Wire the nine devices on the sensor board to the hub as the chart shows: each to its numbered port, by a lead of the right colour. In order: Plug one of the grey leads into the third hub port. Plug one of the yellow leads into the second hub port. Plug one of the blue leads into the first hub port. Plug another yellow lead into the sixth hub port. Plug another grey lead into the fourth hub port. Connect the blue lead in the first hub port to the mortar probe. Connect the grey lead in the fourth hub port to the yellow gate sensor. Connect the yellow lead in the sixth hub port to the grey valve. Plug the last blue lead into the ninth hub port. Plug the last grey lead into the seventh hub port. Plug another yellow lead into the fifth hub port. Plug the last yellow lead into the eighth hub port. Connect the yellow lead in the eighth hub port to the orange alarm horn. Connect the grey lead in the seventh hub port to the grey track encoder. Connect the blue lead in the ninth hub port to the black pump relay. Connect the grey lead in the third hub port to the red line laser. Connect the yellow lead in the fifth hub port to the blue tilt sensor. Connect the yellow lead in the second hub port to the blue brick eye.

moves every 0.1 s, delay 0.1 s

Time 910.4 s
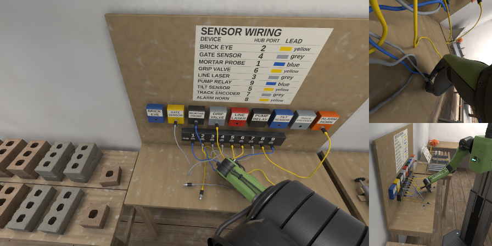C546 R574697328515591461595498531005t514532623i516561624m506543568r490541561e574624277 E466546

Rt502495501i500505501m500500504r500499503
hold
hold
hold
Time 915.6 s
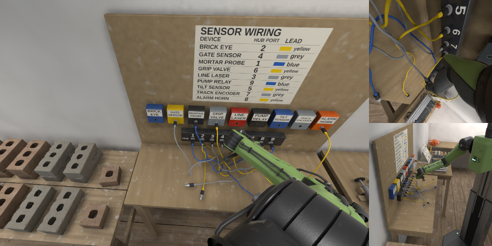C546 R589663350574547453528542586003t514534624i516560625m507545562r490543555e585611291 E466546

B500500450
B500500452
B500500463
B500500482
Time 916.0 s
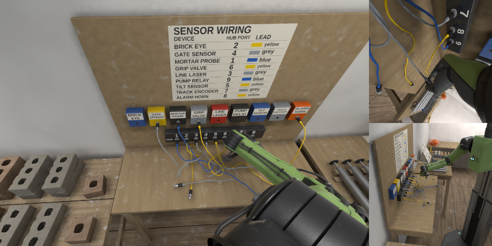C546 R589664349574547453528542586003t514534624i516560625m507545562r490543555e584611291 E466546

R498499501
hold
hold
hold
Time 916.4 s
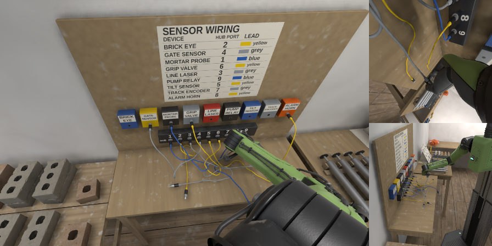C546 R589663350574547453528542586003t514534624i516560625m507545562r490543555e585611291 E466546

hold
hold
hold
hold
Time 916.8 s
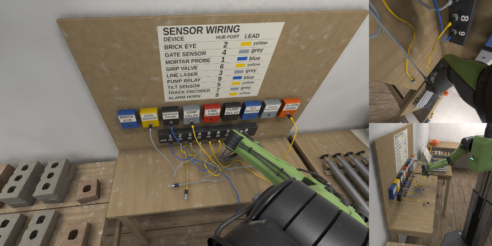C546 R589663350574547453528542586003t514534624i516560625m507545562r490543555e585611291 E466546

hold
hold
hold
hold
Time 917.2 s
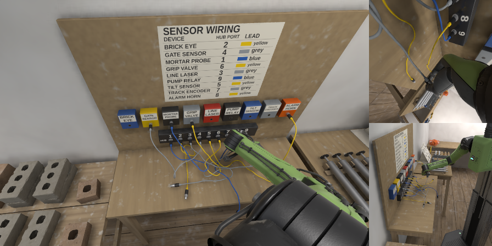C546 R589663350574547453528542586003t514534624i516560625m507545562r490543555e585611291 E466546

hold
hold
hold
hold
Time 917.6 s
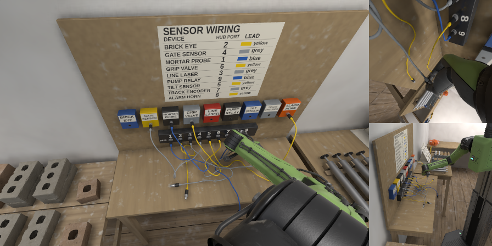C546 R589663350574547453528542586003t514534624i516560625m507545562r490543555e585611291 E466546

hold
hold
hold
hold
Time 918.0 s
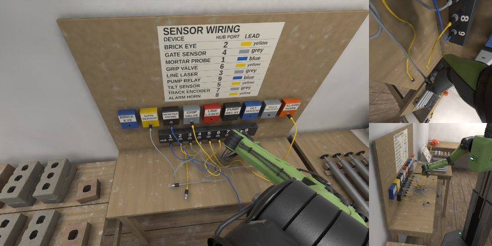C546 R589663350574547453528542586003t514534624i516560625m507545562r490543555e585611291 E466546

R501497502498497499500
R502495505495493499500
R504492508492490498500
R505491510490489497500
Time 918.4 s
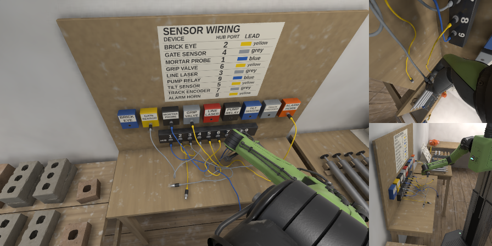C546 R590662351578544456522547586003t514534624i516560625m507545562r490543555e585610292 E466546

R505490511489487497500
R505489512489486497500
R506488512490486496500
R506489511489487496500
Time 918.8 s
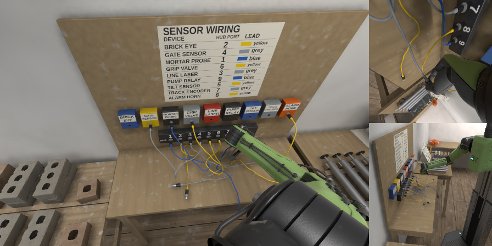C546 R592658356587535464510558581003t514534624i516560625m507545562r490543555e585609294 E466546

R505490511489487496500
R505489512489487495500
R506489512489486495500t501519493i503482493
R505490512489486495500t502523491i504478491
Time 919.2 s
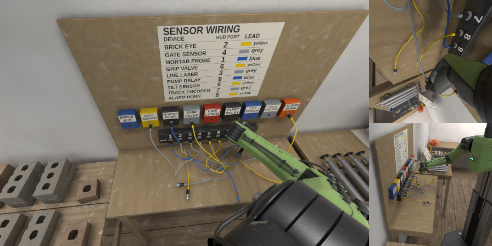C546 R595653361594524477499570571003t514534624i516560625m507545562r490543555e586607296 E466546

R505490511489487495500t503526489i505475489
R505490511490487495500t503529487i505472487
R505490511490487494500t504532485i506469484
R505491511489487494500t504533484i506467483
